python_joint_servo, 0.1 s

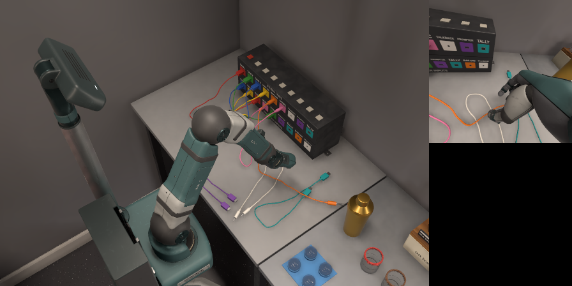R joints -9 25 127 -4 49, 538 111 117, 1 46 -89, 85 -48 -24, 23, tips 15 21 125, 15 76 126, 7 44 74. Torso joints 697. Base. Camera -115 -640 1497, 29 55 -78, 84 -54 -6
arm.servo_j([-0.155, 0.445, 2.219, -0.075, 0.857])
arm.gripper.move(0.023)
arm.move_thumb(0.015, 0.021, 0.125)
arm.move_index(0.015, 0.076, 0.126)
arm.move_middle(0.007, 0.044, 0.074)
torso.move(0.697)
base.move(0.000, 0.000, 0.000)

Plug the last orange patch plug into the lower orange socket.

arm.servo_j([-0.058, 0.503, 2.196, -0.179, 0.383])
arm.gripper.move(0.015)
arm.move_thumb(0.015, 0.024, 0.124)
arm.move_index(0.015, 0.069, 0.125)
arm.move_middle(0.006, 0.043, 0.073)
